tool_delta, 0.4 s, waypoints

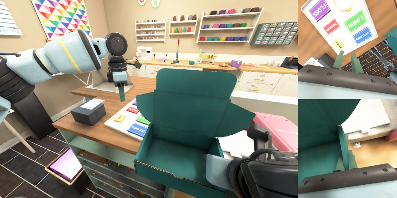R 189 302 144, 18 82 55, 95 0 -31, 9. L -121 216 394, -2 100 0, 32 0 -95, 24. Base. Head 18 30. Camera 1239, 0 50 87, 100 0 0

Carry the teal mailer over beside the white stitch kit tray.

R473500537501500499491 L500500500
